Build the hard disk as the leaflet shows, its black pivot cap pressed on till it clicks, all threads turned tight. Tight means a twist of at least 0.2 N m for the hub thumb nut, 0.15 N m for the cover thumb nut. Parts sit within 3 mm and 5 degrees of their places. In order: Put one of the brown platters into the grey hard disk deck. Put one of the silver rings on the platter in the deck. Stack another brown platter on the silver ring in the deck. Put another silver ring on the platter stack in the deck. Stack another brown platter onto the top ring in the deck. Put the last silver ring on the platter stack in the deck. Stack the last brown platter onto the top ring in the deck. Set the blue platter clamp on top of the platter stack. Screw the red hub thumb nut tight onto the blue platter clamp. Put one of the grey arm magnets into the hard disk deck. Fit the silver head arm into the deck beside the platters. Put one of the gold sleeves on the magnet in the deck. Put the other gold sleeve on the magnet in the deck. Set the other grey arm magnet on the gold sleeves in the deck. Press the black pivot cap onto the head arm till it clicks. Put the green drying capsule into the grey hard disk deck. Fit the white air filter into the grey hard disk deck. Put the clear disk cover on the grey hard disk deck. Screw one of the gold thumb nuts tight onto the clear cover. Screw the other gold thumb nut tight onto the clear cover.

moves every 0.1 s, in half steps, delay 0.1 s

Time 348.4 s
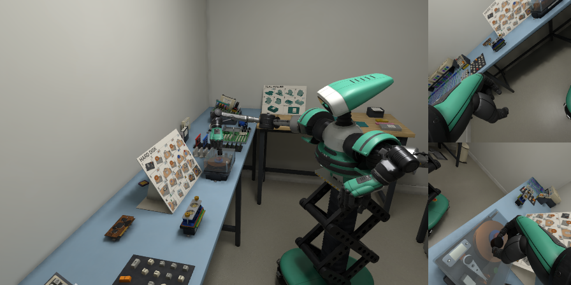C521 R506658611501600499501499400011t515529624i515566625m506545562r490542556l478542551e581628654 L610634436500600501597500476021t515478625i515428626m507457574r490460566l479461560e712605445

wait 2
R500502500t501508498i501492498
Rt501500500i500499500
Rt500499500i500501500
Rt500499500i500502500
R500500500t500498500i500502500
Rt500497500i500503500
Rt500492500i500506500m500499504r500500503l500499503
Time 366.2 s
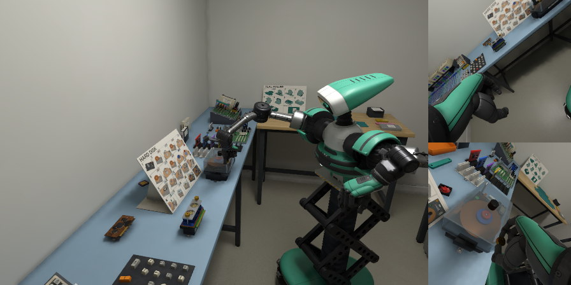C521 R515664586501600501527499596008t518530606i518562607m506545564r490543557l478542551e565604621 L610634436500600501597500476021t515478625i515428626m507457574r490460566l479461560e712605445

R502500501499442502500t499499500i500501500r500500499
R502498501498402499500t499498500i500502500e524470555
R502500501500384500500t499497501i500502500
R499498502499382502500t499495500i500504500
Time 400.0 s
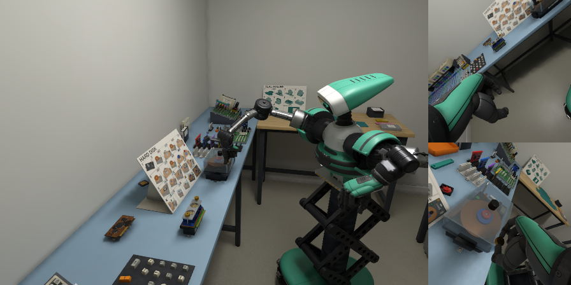C521 R515664586500600500522500598009t518530606i518563608m507545563r490543556l478542551e566599620 L610634436500600501597500476021t515478625i515428626m507457574r490460566l479461560e712605445

R501500502498404501500t500497500i500502500
R501500502498402499500t499495500i499506500m500500502r500499502l500499501
R499500502500402500500t499498500m500499506r500497503l500500503e534488570
R498500499500400500500r500498506l500499504
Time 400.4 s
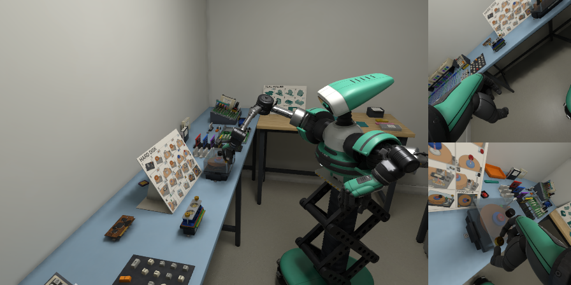C521 R515664587501600500454500589016t518525607i517567608m507545564r490542557l478542552e571596632 L610634436500600501597500476021t515478625i515428626m507457574r490460566l479461560e712605445

R499498498499400502500m500500506l501498506e541528587
R500500500499400502500i500500499m499500506r500500503
R499500504500402500500i500499500r500500502l500500502
R499498502500408500500r500500502l500500502
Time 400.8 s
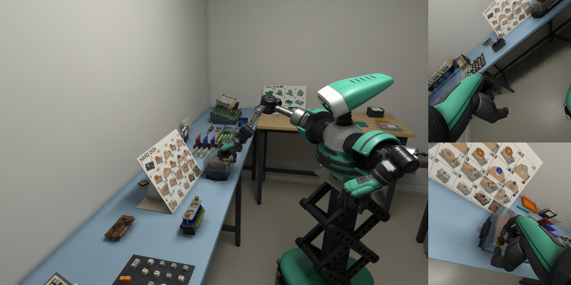C521 R515664587500600501406500534016t517525606i517569607m506544572r490540562l478540558e579599649 L610634436500600501597500476021t515478625i515428626m507457574r490460566l479461560e712605445

R499498502498442501500m500500501r500500502e534516539
Rr500500502l501499502
R498500499498498499500r500500502
R498500499
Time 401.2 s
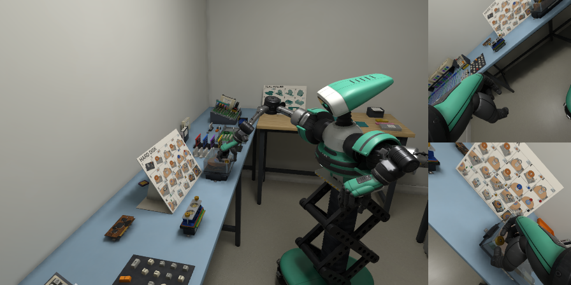C521 R515664587499600500400499500016t517525606i517569608m506544574r490540565l479539560e587603658 L610634436500600500597500476021t515478625i515428626m507457574r490460566l479461560e712605445

hold
hold
hold
hold
R499500502
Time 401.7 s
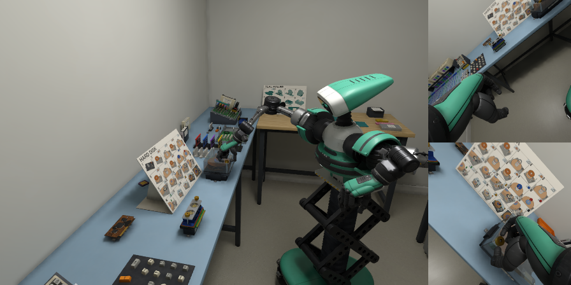C521 R515664587500600500400500500016t517525606i517569608m506544574r490540566l479539560e587603658 L610634436500600501597500476021t515478625i515428626m507457574r490460566l479461560e712605445

R499500504
R499500504
hold
hold
hold
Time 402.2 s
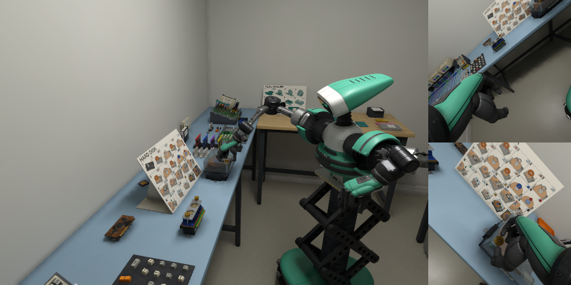C521 R515664587500600500400500500016t517525606i517569608m506544574r490540566l479539560e587603659 L610634436500600501597500476021t515478625i515428626m507457574r490460566l479461560e712605445

Rt501505500i501495500
hold
Rt500504500i501495500
Rt500502500i501495500
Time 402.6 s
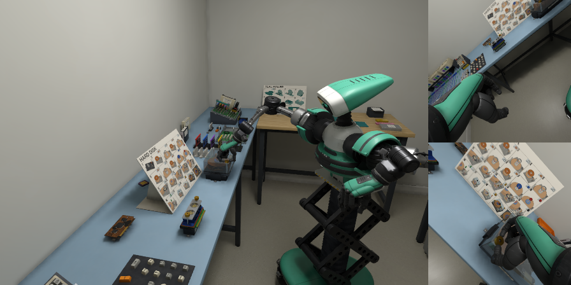C521 R515664587500600500400500500010t518529607i518565608m506544574r490540566l479539560e587603659 L610634436500600501597500476021t515478625i515428626m507457574r490460566l479461560e712605445

Rt499497500i500497500
Rt500505497i501492496m500500499r500500499l500500499
Rt502515492i503484490m500500497r500500497l500500497
Rt503522488i505479485l501500497
R502498501500524500500m500500497r500500497
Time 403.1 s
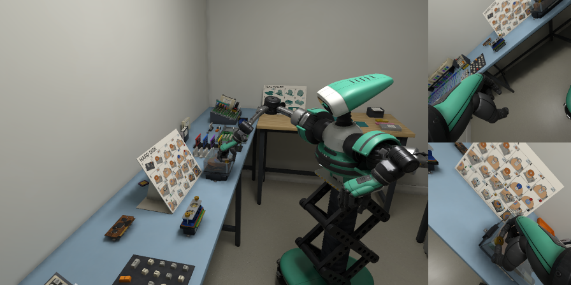C521 R514664588500600500400500500007t518530606i519562608m506544573r490540565l479539559e587603659 L610634436500600501597500476021t515478625i515428626m507457574r490460566l479461560e712605445

R502498499500564500500t502523488i502477485m500500497r500500497l501501497
R502500501501596498500m500500497
R500500500500606500500t503523487m500500497r500500497e443472417
R500500500502606501500i505477484m500500497r500500497l500500498
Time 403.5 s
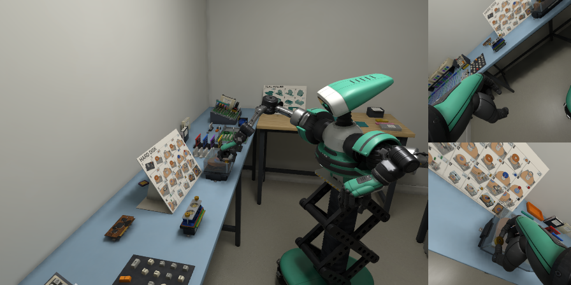C521 R515664587500600499408500540007t517531606i518562608m506544569r491540561l479540555e580600651 L610634436500600500597500476021t515478625i515428626m507457574r490460566l479461560e712605445

R500502500502606499500e451490411
R499502502501608498500m500500497r499501498l500500498
R499502502500608500500e463508419
R499502502500584500500
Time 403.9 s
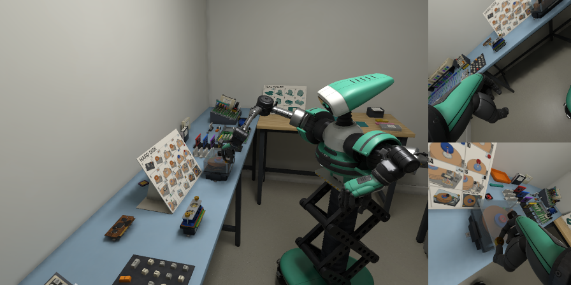C521 R515664587500600500463500593007t514531607i518561608m506544565r490540558l479540553e570598633 L610634436500600501597500476021t515478625i515428626m507457574r490460566l479461560e712605445

R499502504501542498500m500501498r500501499l500501499
hold
Rt510523485r500501499l500501499
R499502504500502500500
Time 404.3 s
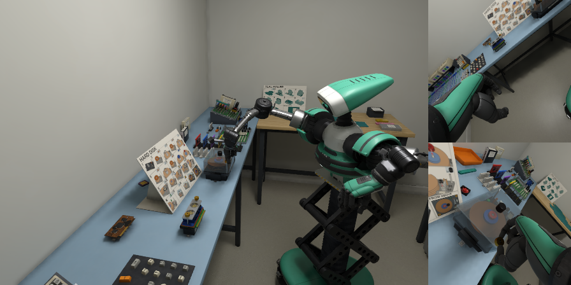C521 R515664586500600500499500600007t512531607i518561609m506545563r490541557l478541552e567599626 L610634436500600501597500476021t515478625i515428626m507457574r490460566l479461560e712605445

hold
Rr500502499
Rt505513494i502487493r500501500
R499500502t499500500i500499500r500499500
Rt500499500i500501500
Rt500498500i500502500r500499500
